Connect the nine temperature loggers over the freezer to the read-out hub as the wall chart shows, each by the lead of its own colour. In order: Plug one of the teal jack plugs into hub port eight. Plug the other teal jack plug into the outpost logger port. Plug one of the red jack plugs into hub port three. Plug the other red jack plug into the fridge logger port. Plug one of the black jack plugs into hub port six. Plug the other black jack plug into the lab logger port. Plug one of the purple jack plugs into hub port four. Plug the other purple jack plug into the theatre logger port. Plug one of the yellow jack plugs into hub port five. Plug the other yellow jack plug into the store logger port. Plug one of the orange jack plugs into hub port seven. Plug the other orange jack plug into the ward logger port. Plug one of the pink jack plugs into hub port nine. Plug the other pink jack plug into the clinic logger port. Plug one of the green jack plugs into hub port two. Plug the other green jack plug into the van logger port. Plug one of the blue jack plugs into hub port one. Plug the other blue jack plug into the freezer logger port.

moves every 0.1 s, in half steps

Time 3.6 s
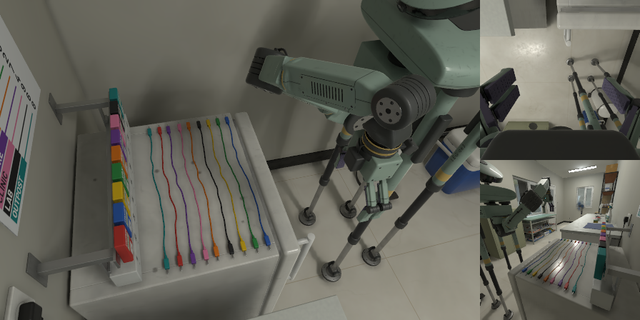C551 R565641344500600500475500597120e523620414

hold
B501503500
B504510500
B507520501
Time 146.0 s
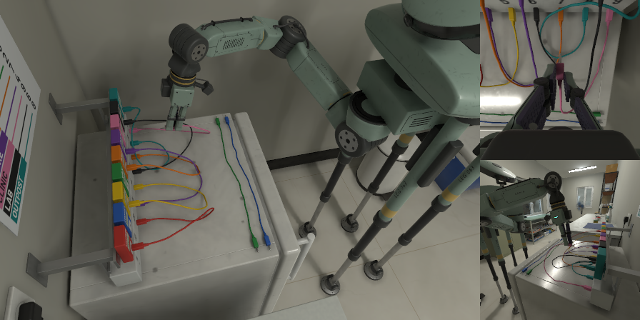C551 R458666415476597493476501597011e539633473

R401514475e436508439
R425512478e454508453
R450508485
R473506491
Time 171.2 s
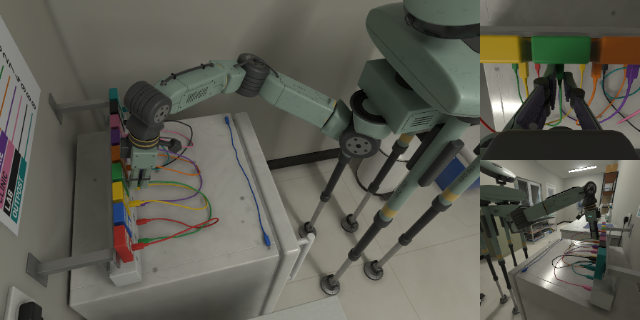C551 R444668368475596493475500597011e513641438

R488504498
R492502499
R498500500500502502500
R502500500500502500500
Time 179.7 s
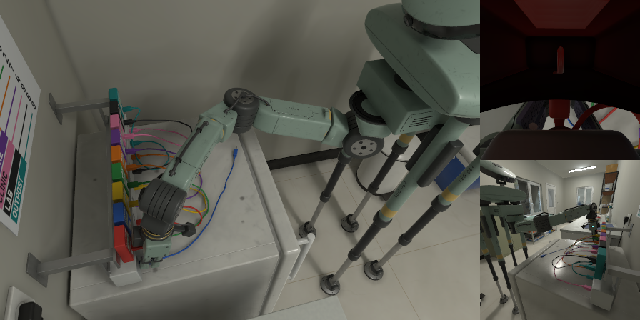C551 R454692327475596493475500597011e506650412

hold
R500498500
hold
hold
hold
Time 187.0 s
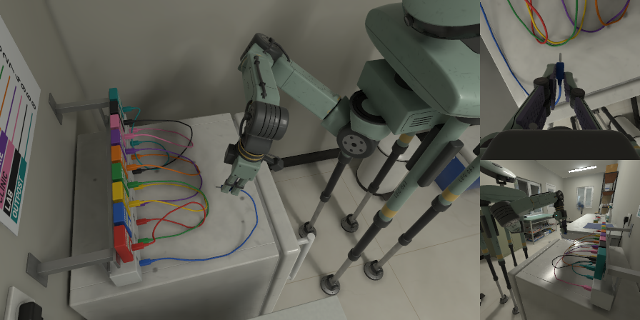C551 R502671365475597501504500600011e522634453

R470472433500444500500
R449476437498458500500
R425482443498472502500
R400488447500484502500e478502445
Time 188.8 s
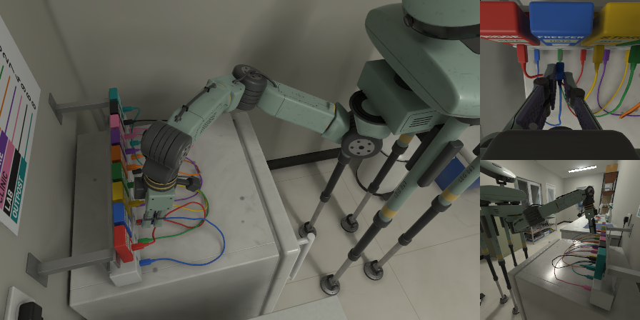C551 R457668342475597494475500597011e510639422

R482500497
R481500494
R481500494500500502500
R480502496
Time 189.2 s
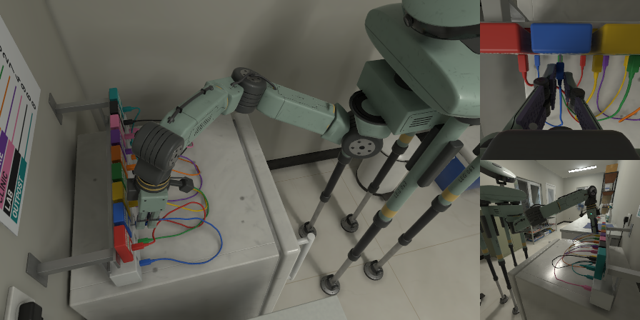C551 R453668341475597494475500597011e510639419

R478502496497500504500
R480504496
R482504497
R486504499
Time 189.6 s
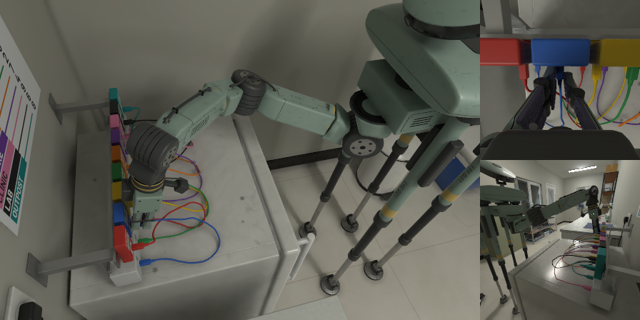C551 R451668340475597493475500597011e509640418

hold
R496502499500502502500
R502500500500502500500
hold
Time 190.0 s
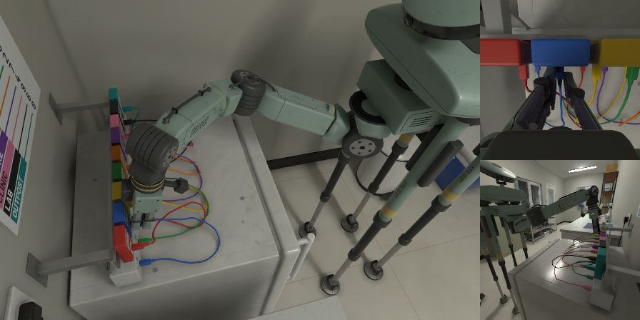C551 R451668340475597493475500597011e509640418

hold
R502500500500500500511
hold
hold
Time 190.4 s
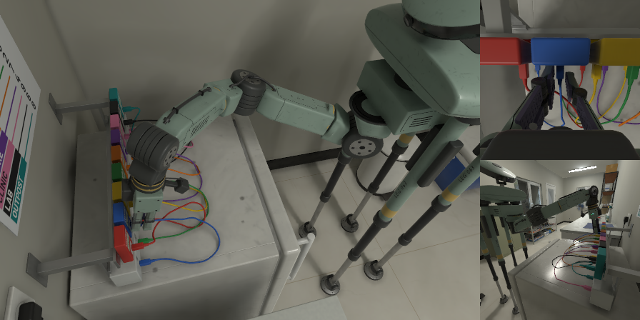C551 R451668340475597493475500597020e509640418

hold
R502498500
R504488501
R509476506
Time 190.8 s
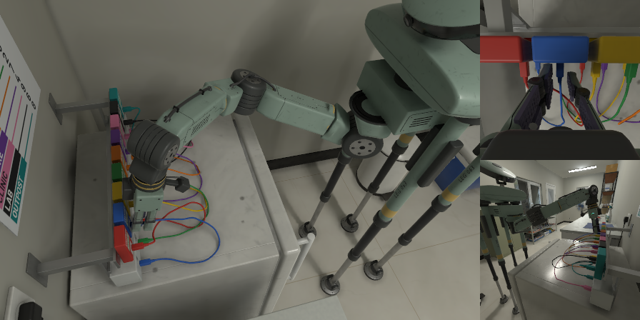C551 R452667341475597493475500597022e509639418

R519458518500500502500e511474518
R530444534499500506540e517466540
R544434557498500510540
R553428577497500514540
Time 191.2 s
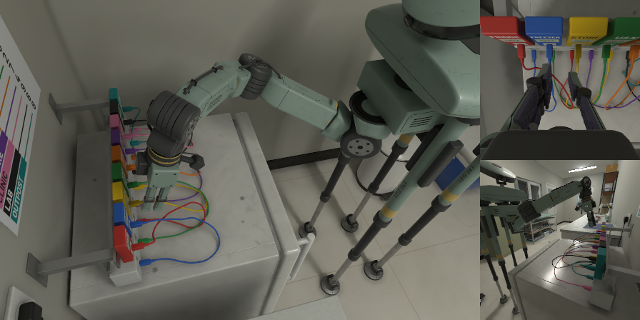C551 R460654350469595492475500597028e513633427

R557426596495500515540
R559430600495500517540e551476609
R554440593497500516540
R548448582497500514540
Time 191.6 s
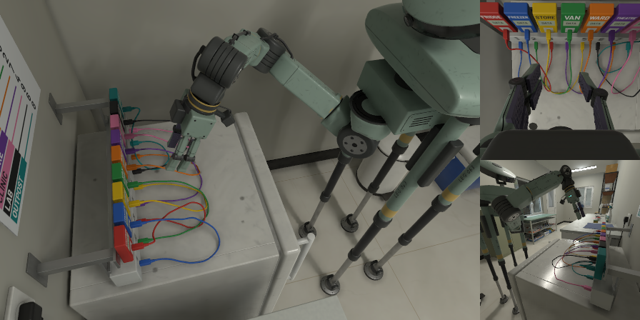C551 R472640370457589489475500597063e523629449

R534462559498500510540
R520478536499502504540
R509490518500502500540
R503496507500500500535
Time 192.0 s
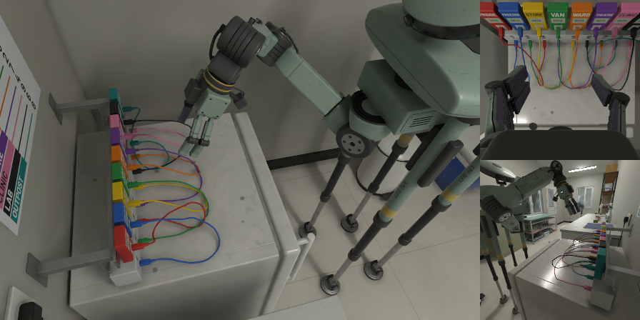C551 R476636377453588488476500597098e528629458

hold
hold
hold
hold
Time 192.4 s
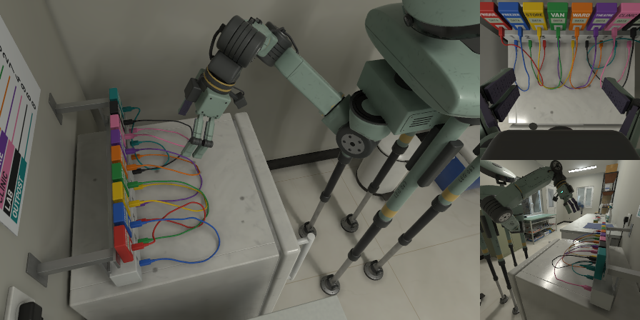C551 R476636377453588488475500597120e528629458

hold
hold
hold
hold
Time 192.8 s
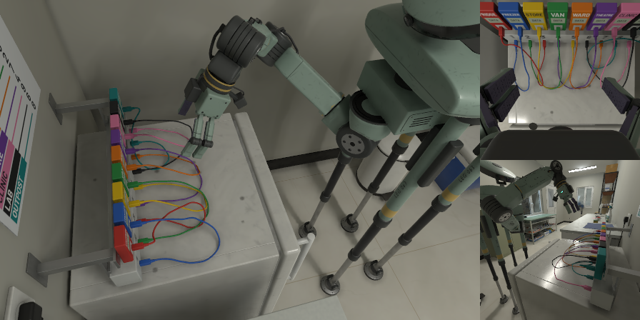C551 R476636377453588488475500597120e528629458

hold
hold
hold
hold
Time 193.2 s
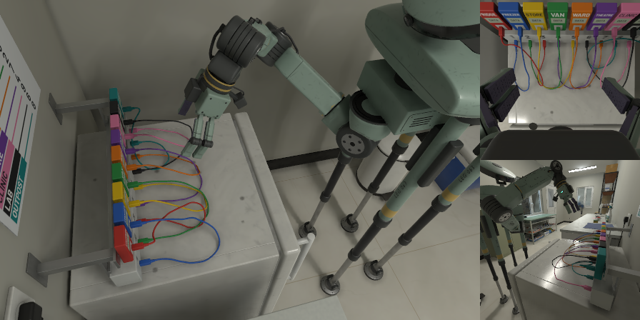C551 R476636377453588488475500597120e528629458

done
